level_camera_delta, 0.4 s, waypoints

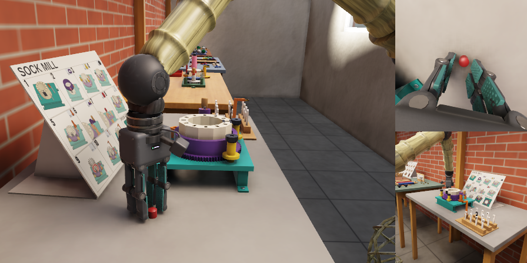R -87 321 574, 1 100 0, -69 0 -72, 32. Base. Camera 346, 1 30 95, 100 -3 0

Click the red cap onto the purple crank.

R500504500500500500500 B500500500
